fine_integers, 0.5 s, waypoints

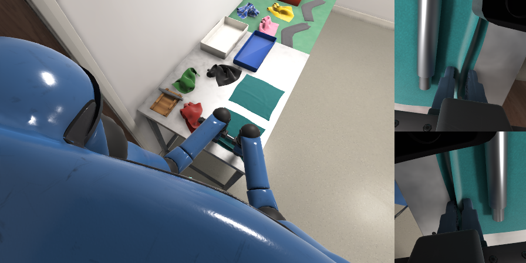R 446 4 13, 0 0 -100, 100 -6 0, 11. L 459 133 13, 0 0 -100, -100 6 0, 19. Base. Head 30 64. Camera 82 31 861, 38 22 -90, 50 -87 0
44606,362,1319,-22900,-21477,5,1088,45878,13293,1316,21522,-22881,-36,1877,0,0,0,5238,11135

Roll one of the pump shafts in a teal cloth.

45088,348,1094,-22958,-21535,53,288,46355,13296,988,21528,-22878,-43,667,3,0,0,5238,11135
